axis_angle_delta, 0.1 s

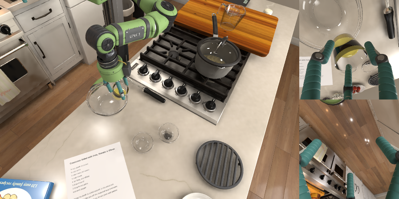R 412 34 1271, 0 0 -100, 0 100 0, 102. L 409 483 1062, -7 12 -99, -100 4 7, 63. Camera 691 776 1589, -49 -27 -83, -55 83 5

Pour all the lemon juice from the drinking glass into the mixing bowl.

right position: 0.0 0.0 0.0
left position: 2.8 -6.4 -0.5; rotation: -0.86 -0.44 0.26 7.6; gripper: 4.3
